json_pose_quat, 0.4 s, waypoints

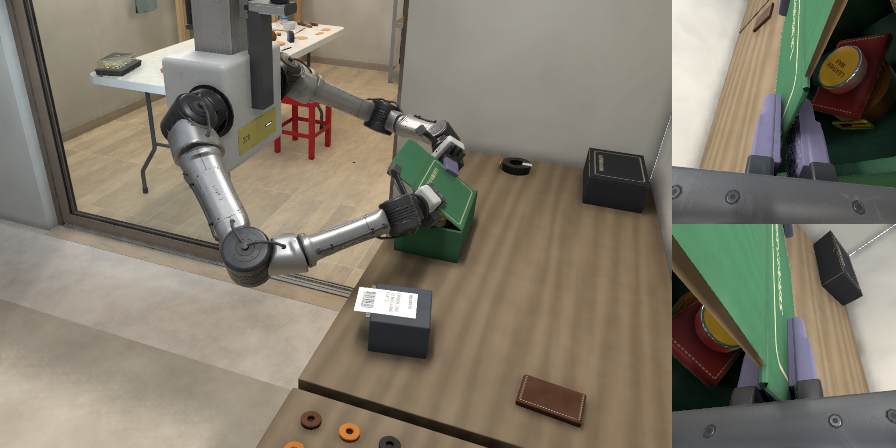R 601 -83 127, 25 95 -19, 55 2 83, 10. L 596 81 130, 31 -93 -19, -55 -2 -83, 9. Base. Camera 814 -1299 739, -31 81 -49, 93 37 3
{"right": {"position": [0.601, -0.083, 0.127], "rotation": [0.094, -0.305, -0.709, -0.628], "gripper": 0.010}, "left": {"position": [0.596, 0.081, 0.130], "rotation": [0.075, 0.327, -0.697, 0.633], "gripper": 0.009}, "base": [0.000, 0.000, 0.000]}

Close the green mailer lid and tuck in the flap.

{"right": {"position": [0.600, -0.082, 0.125], "rotation": [0.096, -0.308, -0.708, -0.629], "gripper": 0.005}, "left": {"position": [0.595, 0.083, 0.129], "rotation": [0.077, 0.333, -0.694, 0.634], "gripper": 0.019}}
